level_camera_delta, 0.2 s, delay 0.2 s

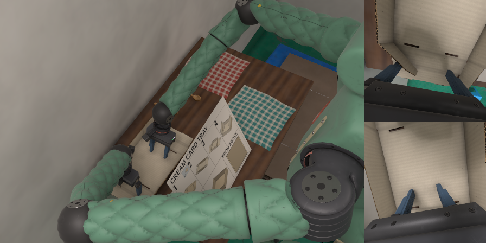R -105 1517 956, -13 97 -22, -87 0 49, 56. L -225 1503 798, 0 100 1, 85 1 -53, 110. Base. Camera 1534, 0 81 59, 100 1 0

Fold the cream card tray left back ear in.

R501507499500500500499 L522500523499500499500 B500500500
